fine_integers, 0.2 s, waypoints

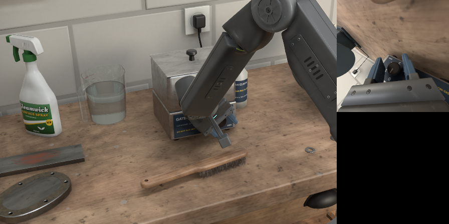R 471 -96 44, 11 -67 -74, 29 73 -62, 44. Camera -257 616 598, 71 -53 -45, -62 -78 -5
47129,-9575,4379,3458,27305,-10234,4375

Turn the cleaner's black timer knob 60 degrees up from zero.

47049,-9484,4428,3484,27376,-10063,3589
